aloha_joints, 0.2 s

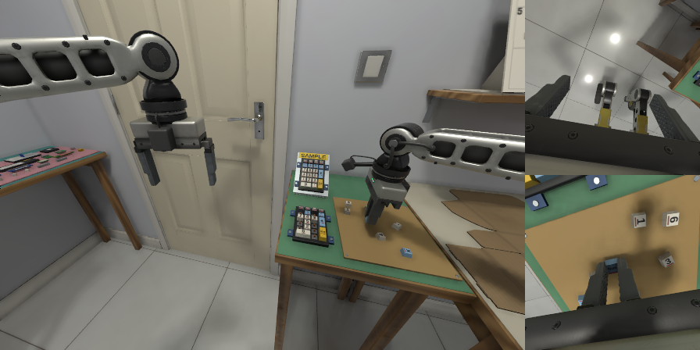R joints 107 52 -107 91 -80 86 -36, 481 -287 37, 0 0 -100, 96 -29 0, 15. L joints 121 37 -101 92 115 -97 54, 447 164 172, 0 0 -100, 0 -100 0, 110. Torso joints 261. Base. Camera 131 0 355, 88 0 -48, 0 -100 0
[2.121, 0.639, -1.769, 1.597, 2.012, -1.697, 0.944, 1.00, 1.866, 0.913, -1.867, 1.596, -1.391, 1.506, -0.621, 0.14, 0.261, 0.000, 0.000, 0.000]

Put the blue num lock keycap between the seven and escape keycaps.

[2.118, 0.640, -1.770, 1.600, 2.011, -1.694, 0.945, 1.00, 1.899, 0.790, -1.894, 1.557, -1.339, 1.489, -0.185, 0.00, 0.262, 0.000, 0.000, 0.000]
